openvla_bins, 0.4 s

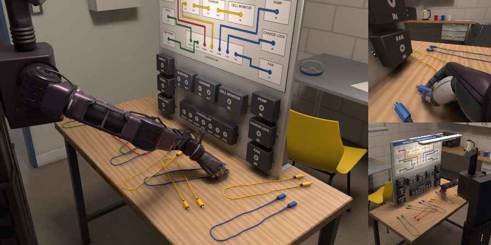R 146 181 1314, 52 52 67, 57 37 -73, 1, tips 13 30 104, 13 50 106, 6 37 54, -8 33 49, -18 33 45. Base. Camera 1568, 0 -89 -45

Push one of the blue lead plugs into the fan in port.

107 104 96 143 62 113 0 128 122 132 127 134 132 128 129 127 128 129 128 128 128 128 128 128 128
